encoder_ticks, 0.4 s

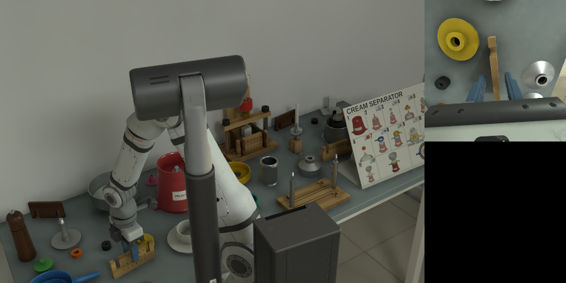R joints -39 21 131 0 27 112, 361 242 54, 0 0 -100, -96 -29 0, 35. Torso joints 420. Base. Camera -739 355 1065, 81 -28 -52, -36 -93 -6
1607,2291,3540,2050,2359,3319,35,420,0,0,2048

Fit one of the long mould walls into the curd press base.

1607,2290,3540,2050,2359,3319,0,420,0,0,2048
